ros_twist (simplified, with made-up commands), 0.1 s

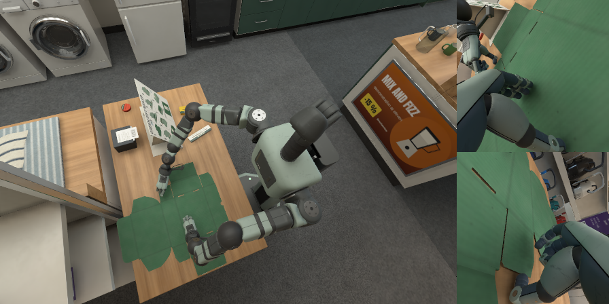R 583 -171 5, 31 11 -94, 43 87 24, 27, tips 13 12 91, 13 67 91, 5 37 63, -9 34 56. L 491 72 14, 5 -2 -100, -1 100 -2, 81, tips 12 6 103, 17 -89 104, 4 -87 106, -11 -90 102. Base. Camera 452 197 1197, -23 -35 -91, -93 36 9

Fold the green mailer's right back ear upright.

right_twist: {linear: {x: 0.002, y: 0.022, z: -0.008}, angular: {x: 0.00, y: 0.00, z: 0.00}}
right_gripper: {position: 0.028}
right_thumb: {thumb_x: 0.000, thumb_y: 0.000, thumb_z: 0.000}
right_index: {index_x: 0.000, index_y: 0.000, index_z: 0.000}
right_middle: {middle_x: 0.000, middle_y: 0.000, middle_z: 0.000}
right_ring: {ring_x: 0.000, ring_y: 0.000, ring_z: 0.000}
left_twist: {linear: {x: 0.000, y: 0.000, z: 0.000}, angular: {x: 0.00, y: 0.00, z: 0.00}}
left_gripper: {position: 0.081}
left_thumb: {thumb_x: 0.001, thumb_y: -0.010, thumb_z: 0.013}
left_index: {index_x: 0.000, index_y: 0.000, index_z: 0.000}
left_middle: {middle_x: -0.008, middle_y: -0.017, middle_z: -0.002}
left_ring: {ring_x: 0.000, ring_y: 0.000, ring_z: 0.000}
cmd_vel: {linear: {x: 0.000, y: 0.000}, angular: {z: 0.00}}
